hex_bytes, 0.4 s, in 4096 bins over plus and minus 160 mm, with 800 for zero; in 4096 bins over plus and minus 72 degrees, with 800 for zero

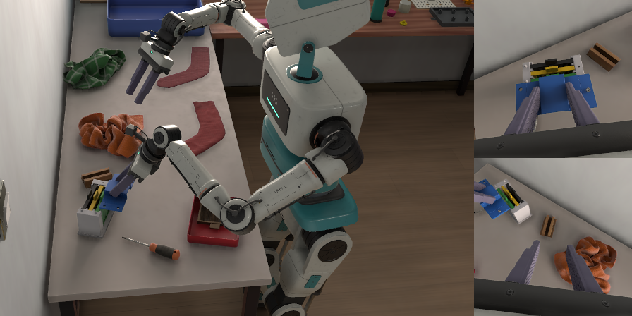R -246 1125 1633, -45 84 -31, -56 0 83, 50. L -262 1249 1339, -57 82 8, 15 0 99, 48. Base. Camera 1403, 5 64 77, 100 -7 0

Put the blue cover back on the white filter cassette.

8008008008008008009CA99A80593C7EF7F5805ADA800800800
